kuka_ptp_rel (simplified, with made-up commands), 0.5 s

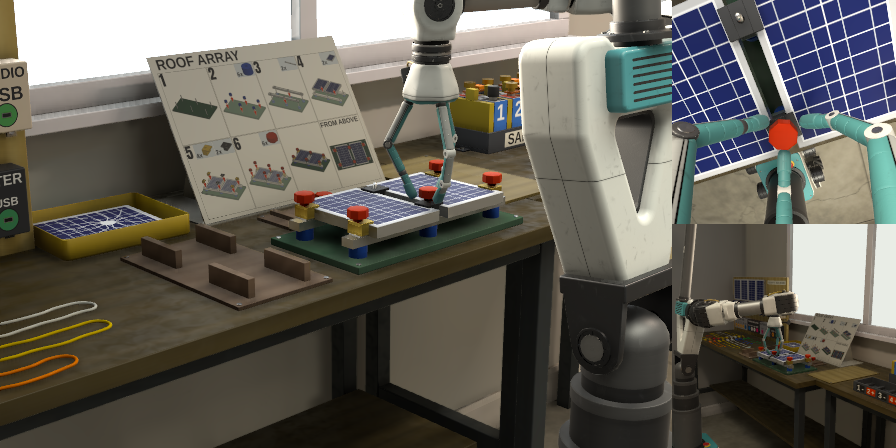R joints 112 50 -101 112 -81 88 20, 467 -155 70, -1 0 -100, -76 -65 0, 38, tips 0 -25 200, 22 13 200, -22 13 200. Torso joints 255. Base. Camera -685 1087 525, 71 -64 -29, -67 -74 0

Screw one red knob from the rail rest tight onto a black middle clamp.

PTP_REL {A1 -1.73, A2 -0.25, A3 2.81, A4 -0.15, A5 -0.68, A6 2.02, A7 -58.76}
SET_torso({t1 -2.0})
